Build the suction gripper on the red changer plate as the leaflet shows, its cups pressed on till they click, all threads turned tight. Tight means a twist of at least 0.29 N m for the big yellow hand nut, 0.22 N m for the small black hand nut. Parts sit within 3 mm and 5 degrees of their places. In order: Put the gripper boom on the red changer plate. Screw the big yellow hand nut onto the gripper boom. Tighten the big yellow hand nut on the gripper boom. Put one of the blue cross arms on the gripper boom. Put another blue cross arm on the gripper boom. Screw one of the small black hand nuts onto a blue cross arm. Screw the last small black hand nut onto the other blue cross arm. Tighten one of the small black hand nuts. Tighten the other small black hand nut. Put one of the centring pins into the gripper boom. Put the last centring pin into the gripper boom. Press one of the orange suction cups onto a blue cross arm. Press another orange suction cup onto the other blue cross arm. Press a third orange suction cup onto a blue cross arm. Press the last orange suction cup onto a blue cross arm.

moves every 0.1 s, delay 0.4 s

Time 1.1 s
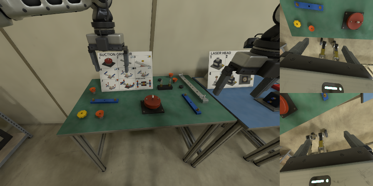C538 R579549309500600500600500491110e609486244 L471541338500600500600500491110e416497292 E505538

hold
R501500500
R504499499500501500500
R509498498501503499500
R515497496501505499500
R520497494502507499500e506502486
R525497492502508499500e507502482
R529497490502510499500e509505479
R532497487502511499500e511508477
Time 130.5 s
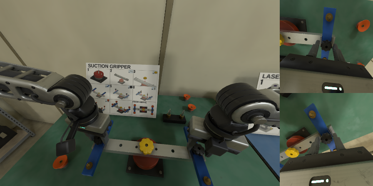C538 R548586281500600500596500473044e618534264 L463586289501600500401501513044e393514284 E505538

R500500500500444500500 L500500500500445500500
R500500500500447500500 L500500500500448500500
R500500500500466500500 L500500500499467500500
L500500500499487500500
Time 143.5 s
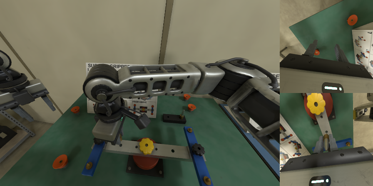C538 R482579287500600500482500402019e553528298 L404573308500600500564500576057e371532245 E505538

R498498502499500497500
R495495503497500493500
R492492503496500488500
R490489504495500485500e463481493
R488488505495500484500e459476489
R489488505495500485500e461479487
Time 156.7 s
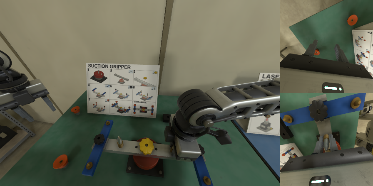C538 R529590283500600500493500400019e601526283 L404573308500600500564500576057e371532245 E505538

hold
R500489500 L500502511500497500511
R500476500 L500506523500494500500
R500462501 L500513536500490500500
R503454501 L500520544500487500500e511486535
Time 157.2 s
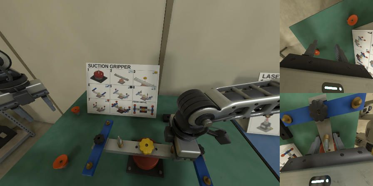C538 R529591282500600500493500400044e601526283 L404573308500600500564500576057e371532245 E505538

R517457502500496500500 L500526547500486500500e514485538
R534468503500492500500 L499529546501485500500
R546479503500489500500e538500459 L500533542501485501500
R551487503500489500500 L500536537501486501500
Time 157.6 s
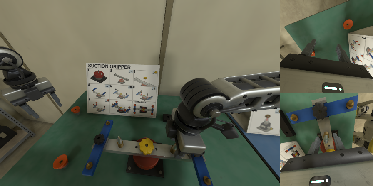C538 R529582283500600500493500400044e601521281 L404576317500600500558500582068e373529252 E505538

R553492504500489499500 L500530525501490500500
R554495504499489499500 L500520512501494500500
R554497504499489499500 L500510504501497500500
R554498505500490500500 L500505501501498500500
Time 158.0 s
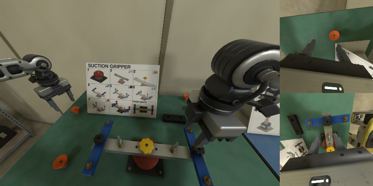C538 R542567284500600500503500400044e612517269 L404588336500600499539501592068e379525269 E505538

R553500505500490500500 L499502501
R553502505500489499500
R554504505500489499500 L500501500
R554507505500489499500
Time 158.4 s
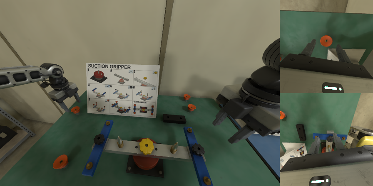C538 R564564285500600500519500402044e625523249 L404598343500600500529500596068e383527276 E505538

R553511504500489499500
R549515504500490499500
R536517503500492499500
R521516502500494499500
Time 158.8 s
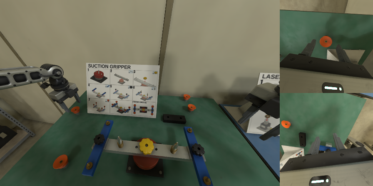C538 R587565287499600500534500406044e629529232 L404598343500600500528500596068e383527276 E505538

R508510502
R502504501
hold
hold
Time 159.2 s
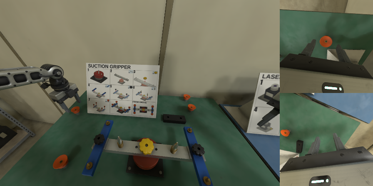C538 R606571289500600500547500412044e630532223 L404598343500600500528500596068e383527276 E505538

L500507500
L499515499
L499519499
L500517500
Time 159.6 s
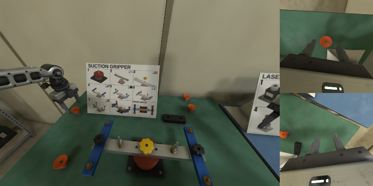C538 R609573289500600500549499413044e630532222 L404598343500600500528500596068e383527276 E505538

L500514500
L500510500
L500506500
L500503500
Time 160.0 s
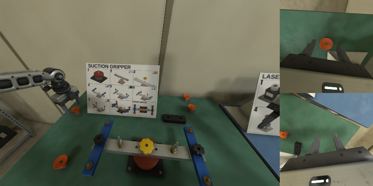C538 R609573289500600500549499413044e630532222 L404603343500600500528500596068e384529276 E505538

hold
hold
hold
L500500500499500500460
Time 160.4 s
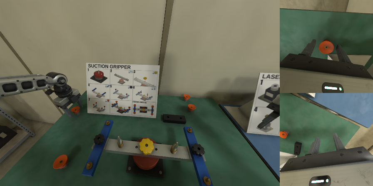C538 R609573289500600500549499413044e630532222 L404608343500600500528500596068e384530277 E505538

hold
L501500500500500500500
hold
L500500500
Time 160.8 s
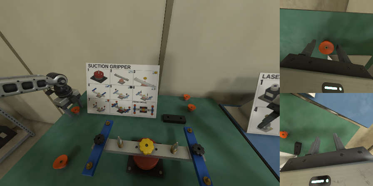C538 R609573289500600500549499413044e630532222 L404608343500600500528500596067e384530277 E505538

hold
hold
L501489499500500500496
L504477498
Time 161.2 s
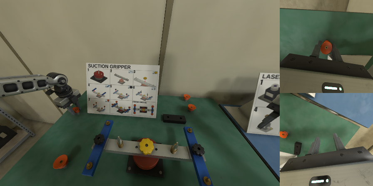C538 R609573289500600500549499413044e630532222 L404608343500600500528500596032e384530277 E505538

L513465493
L522460488
L529461484
L533465481e499485495
L537468479
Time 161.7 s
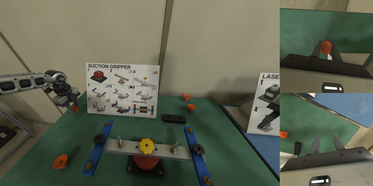C538 R609573289500600500549499413044e630532222 L405604342500600500528500596031e384529276 E505538

L539471478
L541474477
L541476477
L542478476
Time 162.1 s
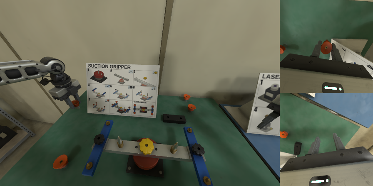C538 R609573289500600500549499413044e630532222 L416588336500600500528500596031e382524273 E505538

L543480476
L544483475e515483513
L544485475
L545490475
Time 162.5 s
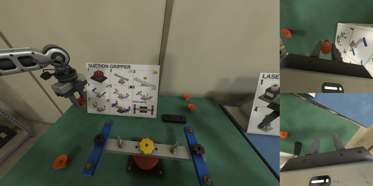C538 R609573289500600500549499413044e630532222 L433576326500600500528500596031e384519274 E505538

L543496476
L531503482
L516507491
L506507497
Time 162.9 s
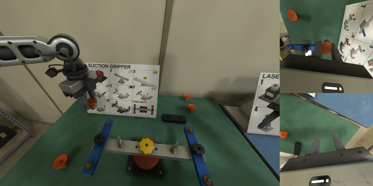C538 R609573289500600500549499413044e630532222 L452568316500600500528500596031e389512279 E505538

L502504499
L500502500
hold
hold
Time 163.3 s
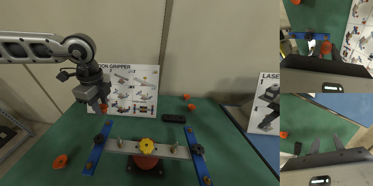C538 R609573289500600500549499413044e630532222 L465568308500600500528500596031e397509285 E505538

hold
hold
L500509499
L499519498e500504502
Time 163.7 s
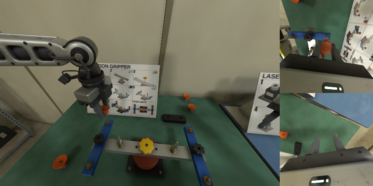C538 R609573289500600500549499413044e630532222 L465570308500600500528500596031e397509286 E505538

L499521498
L499517499
L500514500
L500512500
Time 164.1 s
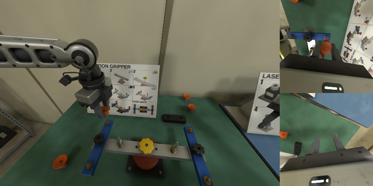C538 R609573289500600500549500413044e630532222 L465572308500600500528500596031e397510286 E505538

L500511500
L500515500
L500518500
L500513500
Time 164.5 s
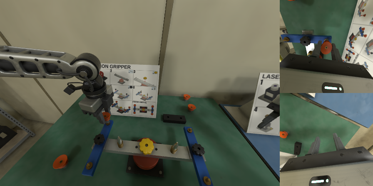C538 R609573289500600500549500413044e630532222 L465579308500600500528500596032e397512287 E505538

L499514499
hold
hold
hold
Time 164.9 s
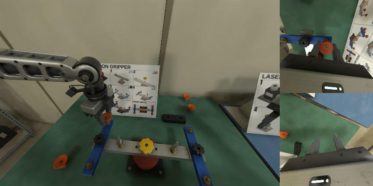C538 R609573289500600500549500413044e630532222 L465581308500600500528500596038e397514288 E505538

L500508500
L500503500
L500500500
L500497500
L500496500
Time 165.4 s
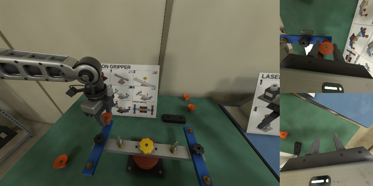C538 R609573289500600500549500413044e630532222 L465581308500600500528500596042e397514288 E505538

hold
hold
L500496500500500500526
hold
hold
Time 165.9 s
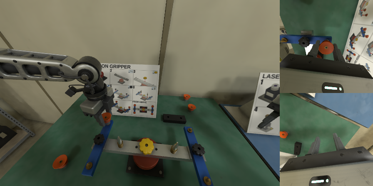C538 R609573289500600500549499413044e630532222 L465581307500600500528500596042e397514287 E505538

hold
hold
hold
hold
hold
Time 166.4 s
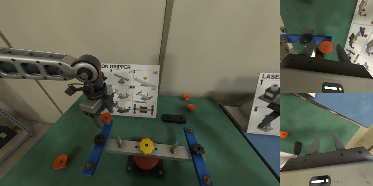C538 R609573289500600500549500413044e630532222 L465580308500600500528500596068e397513287 E505538

R495501510500500500524 L500490500
R490502520 L498479500500501500500
R485504532500499500500 L488471500500503500500
R481506540e495492541 L476469500500506500500e482492478
R478508543 L463475500500508500500
R478509543 L455484501500509500500
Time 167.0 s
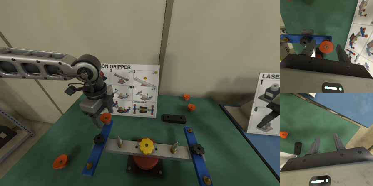C538 R608573291500600500549500413058e630532224 L465579308500600500528500596068e397513287 E505538

R478512543501499500500 L451492500499509500500
R479513544501499500500 L450495501500509501500
R479515543 L450498500500509501500
R479516542 L450500500500509501500
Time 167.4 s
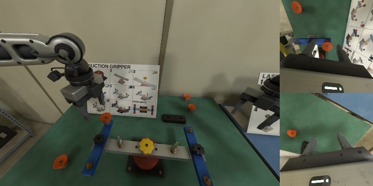C538 R600575306500600500550499413068e628529240 L456567308500600500536500593068e389511279 E505538

R480518542501499500500 L450503501500508501500
R481520541 L451506501500508501500
R481524539 L452511500500509500500
R483527534 L455515500500509500500
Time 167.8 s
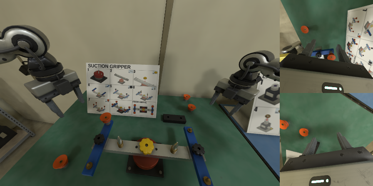C538 R591581324500600499551499414068e621529259 L435564308500600500548500588068e378519264 E505538

R489524523501499500500 L467518500500507501500
R495518512 L482517500500505501500
R500510505 L493510500
R500506501 L498504500
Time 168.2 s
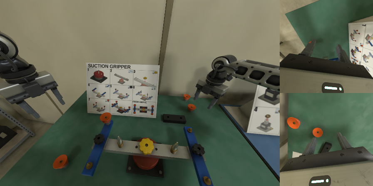C538 R583590342500600499551499414068e610532275 L414566308501600500559499581068e372528251 E505538

R500502500500500500500
L501500500
hold
hold
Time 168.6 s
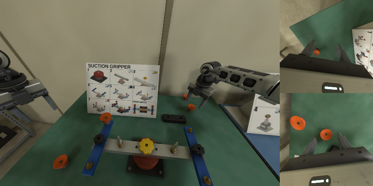C538 R579598348500600500552500415068e604536281 L404573308500600500565500576068e371532245 E505538

hold
R500507500
R499515500
R499519500e498505501
R499518500
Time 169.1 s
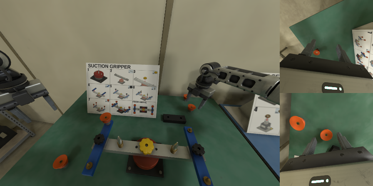C538 R579598348500600500552500415068e604536281 L404573308500600500565500576068e371532245 E505538

R499514500
R500511500
R500506500
R500503500
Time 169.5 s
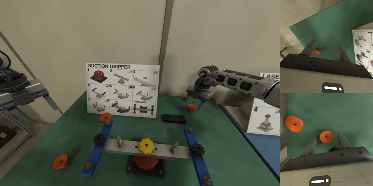C538 R579603348500600500552500415068e603538281 L404573308500600500565500576068e371532245 E505538

hold
hold
hold
R500500500500500500460
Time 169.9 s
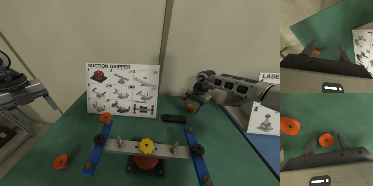C538 R579608348500600500552500415068e602540281 L404573308500600500565500576068e371532245 E505538

hold
hold
hold
hold
hold
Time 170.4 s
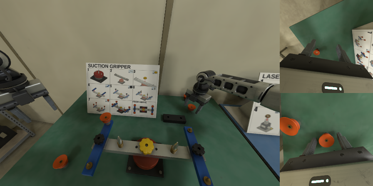C538 R579608348500600500552500415062e602540281 L404573308500600500565500576068e371532245 E505538

hold
R499489497
R497476493
R493465483
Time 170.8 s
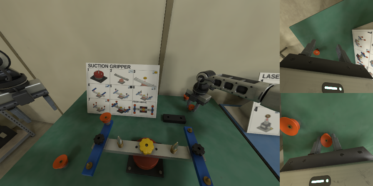C538 R579608348500600500552500415032e602540281 L404573308500600500565500576068e371532245 E505538

R490460471500500501500
R487460464
R486462461
R485465459
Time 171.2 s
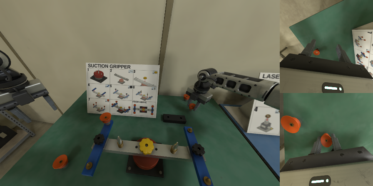C538 R578603347500600500552500415031e604537280 L404573308500600500565500576068e371532245 E505538

R484466457
R484468455e512484481
R483471454e510487483
R482475452e509491484
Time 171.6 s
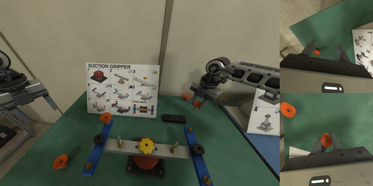C538 R573587333499600501552501415031e612531272 L404573308500600500565500576068e371532245 E505538

R483481453499500500500e507492486
R487494464
R492505479
R496507491
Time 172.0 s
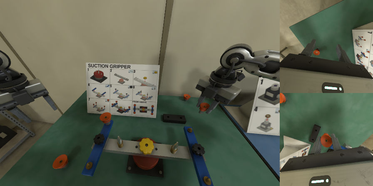C538 R566573314500600501552501415031e618525263 L404573308500600500565500576068e371532245 E505538

hold
hold
hold
B495500502
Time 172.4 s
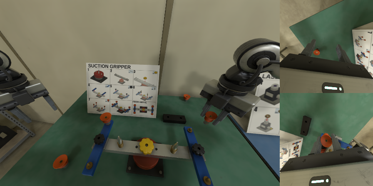C538 R561570299500600501552501415031e621524259 L404573308500600500565500576068e371532245 E505538

B483500509
B467499518
L499499497500500500500 B455499526
R499499498 B450499528
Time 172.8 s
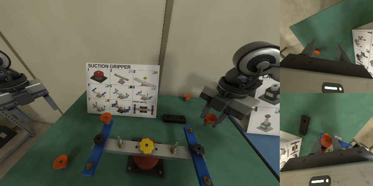C538 R561571299500600500552500415031e621524259 L404573308500600500565500576068e371532245 E505538

B453499526
B464499520
B482500511
R501501502
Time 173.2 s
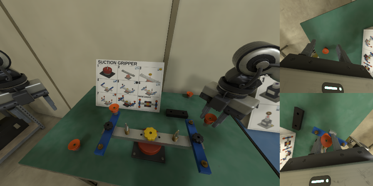C538 R561571299500600500552500415031e621524260 L404573308500600500565500576068e372532250 E505538

hold
hold
hold
hold
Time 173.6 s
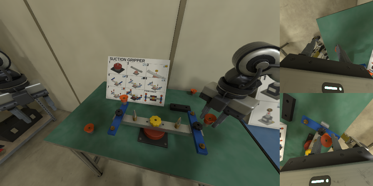C538 R561571299500600501552501415031e621524260 L404573308500600500565500576068e371532246 E505538

hold
R497499492
R493497482
R489494471
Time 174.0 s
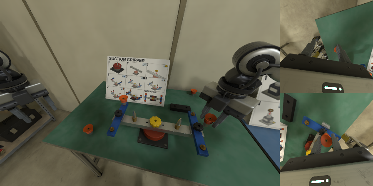C538 R561571299500600500552500415031e621524259 L404573308500600500565500576068e371532245 E505538

R487493466
R489497472
R493502482
R497504491
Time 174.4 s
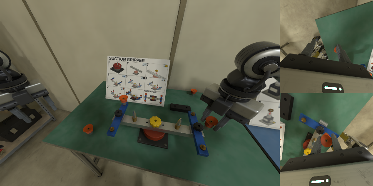C538 R559570294500600501552501415031e621524258 L404573308500600500565500576068e371532245 E505538

R499503497
hold
R500501500
hold
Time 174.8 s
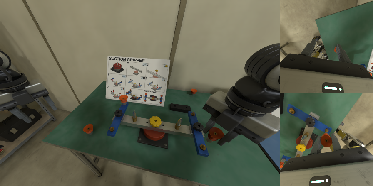C538 R555569283500600500552501415031e622523257 L404573308500600500565500576068e371532245 E505538

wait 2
R500510501500500499500
R500520502
R500521502
R500516501
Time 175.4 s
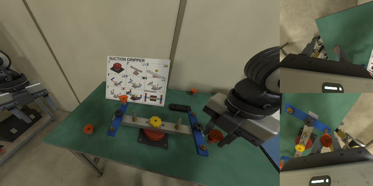C538 R555570283500600500552500415031e622523257 L404573308500600500565500576068e371532245 E505538

R500513500
R500512500e501502499
R500511500
R500510500
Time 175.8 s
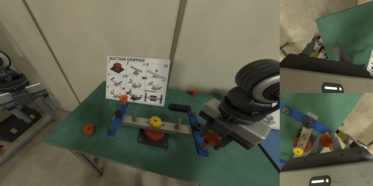C538 R555576284500600500552500415034e622526257 L404573308500600500565500576068e371532245 E505538

R500512500
R500515500
hold
R500515500
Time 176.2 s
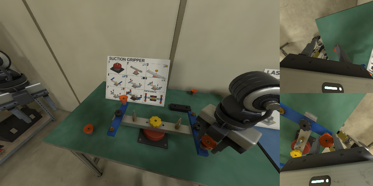C538 R555581284500600500552500415039e622527257 L404573308500600500565500576068e371532245 E505538

hold
hold
R500509500
R500504500500500500500
